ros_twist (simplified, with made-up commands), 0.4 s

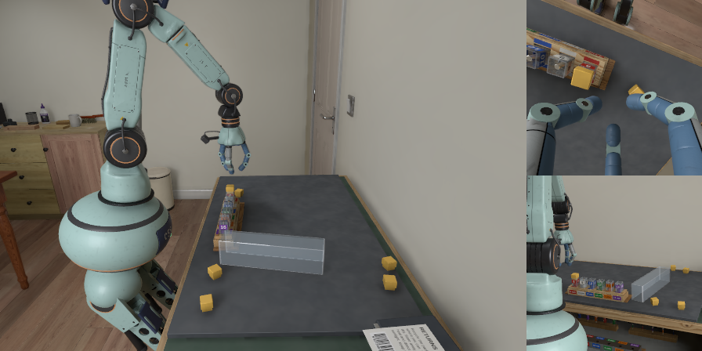R 284 116 146, 1 2 -100, 17 99 2, 35, tips 0 -24 145, 23 11 146, -23 12 146. Base. Camera 392 -961 529, 0 93 -36, 100 0 -2

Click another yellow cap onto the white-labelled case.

twist: {linear: {x: 0.022, y: 0.124, z: -0.110}, angular: {x: -0.02, y: 0.00, z: -0.60}}
gripper: {position: 0.041}
thumb: {thumb_x: 0.000, thumb_y: -0.003, thumb_z: 0.003}
index: {index_x: 0.000, index_y: 0.000, index_z: 0.000}
middle: {middle_x: -0.002, middle_y: 0.001, middle_z: 0.000}
cmd_vel: {linear: {x: 0.000, y: 0.000}, angular: {z: 0.000}}
